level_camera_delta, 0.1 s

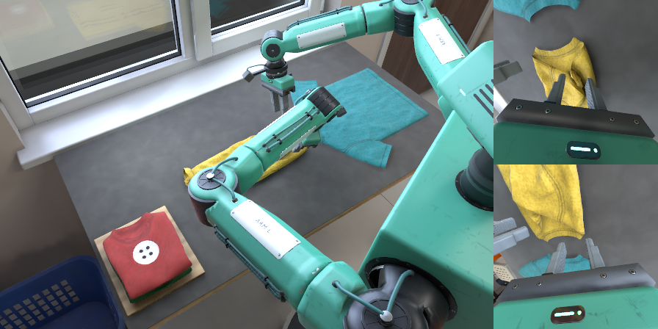R 119 846 928, 16 96 -25, -53 30 80, 36. L 155 857 802, -19 94 28, 18 31 -93, 36. Base. Camera 921, 1 77 64, 100 -2 0

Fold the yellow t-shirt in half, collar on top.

R494508494499500499500 L505503502502484495500 B500500500
